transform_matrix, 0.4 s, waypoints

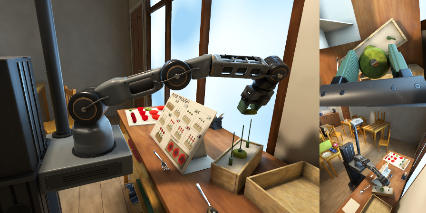R 663 -123 277, 2 47 -88, 100 -5 0, 55. Base. Camera 60 -672 500, 35 89 -28, 93 -36 0
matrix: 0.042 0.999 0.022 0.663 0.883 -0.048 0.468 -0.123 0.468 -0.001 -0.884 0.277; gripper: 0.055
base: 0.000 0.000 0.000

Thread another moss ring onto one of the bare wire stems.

matrix: 0.335 0.900 0.279 0.698 0.689 -0.436 0.579 -0.137 0.643 -0.001 -0.766 0.252; gripper: 0.046
base: 0.000 0.000 0.001
